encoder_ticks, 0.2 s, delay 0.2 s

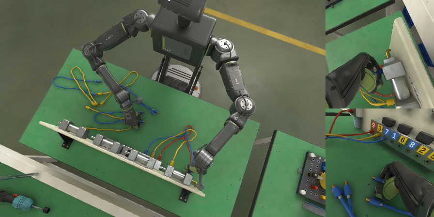R joints 68 43 -87 103 -121 40 -126, 490 -54 846, -14 37 -92, 93 36 1, 9, tips 18 30 106, 18 63 108, 6 44 74, -10 40 66, -21 39 60. L joints 100 37 -90 58 -94 92 -54, 636 294 1041, 29 -52 -80, 11 -82 57, 0, tips 14 -36 105, 18 -57 108, 7 -45 63, -10 -43 56, -22 -42 50. Torso joints 400. Base. Camera 642 158 2110, -22 -9 -97, -39 92 0
2822,2537,1055,3218,671,2499,614,9,18,30,106,18,63,108,6,44,74,-10,40,66,-21,39,60,3188,2468,1025,2713,978,3097,1432,0,14,-36,105,18,-57,108,7,-45,63,-10,-43,56,-22,-42,50,400,0,0,2048

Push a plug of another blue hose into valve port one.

2819,2540,1055,3221,667,2498,616,2,17,34,106,18,56,108,6,44,74,-10,40,66,-21,39,59,3189,2502,1030,2776,973,3080,1428,0,21,-57,92,24,-35,92,7,-45,63,-10,-43,56,-22,-42,51,399,0,0,2047
